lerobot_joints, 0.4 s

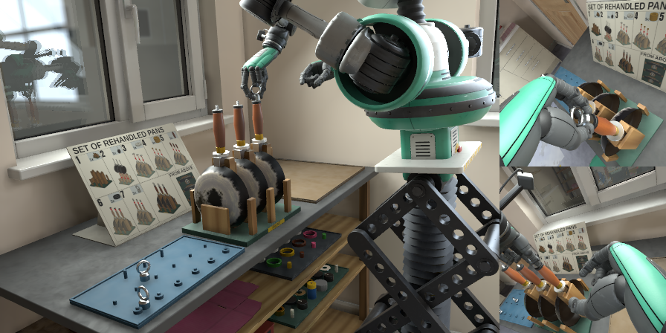R joints 76 105 -71 137 131 -25 31, 390 -182 383, 1 88 -47, 100 -2 0, 21, tips 14 22 125, 15 72 126, 6 43 74, -10 40 66, -22 39 59. L joints 127 7 -109 87 99 -106 136, 471 12 362, 0 -2 -100, -41 -91 2, 13, tips 15 -33 124, 24 -59 125, 6 -63 125, -9 -40 57, -21 -41 52. Torso joints 288. Base. Camera -275 1145 490, 55 -80 -25, -83 -56 -6
{"right_j1.pos": 76.2, "right_j2.pos": 105.2, "right_j3.pos": -70.6, "right_j4.pos": 136.9, "right_j5.pos": 131.4, "right_j6.pos": -25.2, "right_j7.pos": 31.5, "right_grip.pos": 22, "right_thumb_x.pos": 14.3, "right_thumb_y.pos": 21.6, "right_thumb_z.pos": 124.9, "right_index_x.pos": 15.5, "right_index_y.pos": 71.8, "right_index_z.pos": 125.9, "right_middle_x.pos": 6.2, "right_middle_y.pos": 43.2, "right_middle_z.pos": 73.7, "right_ring_x.pos": -9.8, "right_ring_y.pos": 40.3, "right_ring_z.pos": 65.7, "right_little_x.pos": -21.5, "right_little_y.pos": 38.8, "right_little_z.pos": 59.2, "left_j1.pos": 127.5, "left_j2.pos": 6.9, "left_j3.pos": -108.5, "left_j4.pos": 86.8, "left_j5.pos": 98.8, "left_j6.pos": -105.8, "left_j7.pos": 135.8, "left_grip.pos": 14, "left_thumb_x.pos": 14.9, "left_thumb_y.pos": -32.9, "left_thumb_z.pos": 123.6, "left_index_x.pos": 23.8, "left_index_y.pos": -59.1, "left_index_z.pos": 124.6, "left_middle_x.pos": 6.0, "left_middle_y.pos": -63.2, "left_middle_z.pos": 124.9, "left_ring_x.pos": -9.4, "left_ring_y.pos": -40.5, "left_ring_z.pos": 57.0, "left_little_x.pos": -21.4, "left_little_y.pos": -41.1, "left_little_z.pos": 51.8, "t1.pos": 288.1, "forward.pos": 0.0, "left.pos": 0.0, "turn_left.pos": 0.0}

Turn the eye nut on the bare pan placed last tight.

{"right_j1.pos": 76.1, "right_j2.pos": 105.0, "right_j3.pos": -70.6, "right_j4.pos": 136.9, "right_j5.pos": 131.1, "right_j6.pos": -25.1, "right_j7.pos": 31.7, "right_grip.pos": 22, "right_thumb_x.pos": 14.5, "right_thumb_y.pos": 21.8, "right_thumb_z.pos": 124.9, "right_index_x.pos": 15.4, "right_index_y.pos": 71.6, "right_index_z.pos": 125.8, "right_middle_x.pos": 6.1, "right_middle_y.pos": 43.3, "right_middle_z.pos": 73.9, "right_ring_x.pos": -9.9, "right_ring_y.pos": 40.0, "right_ring_z.pos": 65.5, "right_little_x.pos": -21.4, "right_little_y.pos": 39.6, "right_little_z.pos": 59.0, "left_j1.pos": 129.1, "left_j2.pos": 17.6, "left_j3.pos": -106.9, "left_j4.pos": 102.2, "left_j5.pos": 87.2, "left_j6.pos": -91.7, "left_j7.pos": 113.2, "left_grip.pos": 0, "left_thumb_x.pos": 15.5, "left_thumb_y.pos": -44.9, "left_thumb_z.pos": 119.7, "left_index_x.pos": 22.7, "left_index_y.pos": -53.1, "left_index_z.pos": 122.6, "left_middle_x.pos": 6.0, "left_middle_y.pos": -56.0, "left_middle_z.pos": 121.8, "left_ring_x.pos": -10.6, "left_ring_y.pos": -42.8, "left_ring_z.pos": 55.6, "left_little_x.pos": -21.1, "left_little_y.pos": -41.2, "left_little_z.pos": 51.4, "t1.pos": 288.9, "forward.pos": 0.0, "left.pos": -0.2, "turn_left.pos": 0.0}
